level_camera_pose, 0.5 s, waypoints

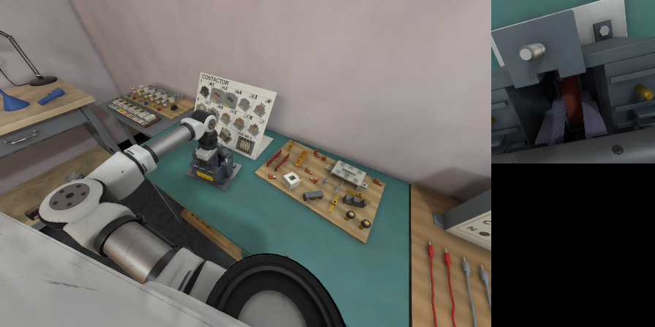R -137 523 471, 0 100 0, -44 0 -90, 21. Base. Head 20 47. Camera 551, 0 73 68, 100 0 0
R466631368500600500456500410021 B500500500 E500500

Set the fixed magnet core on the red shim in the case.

R466630368500600500456500410036
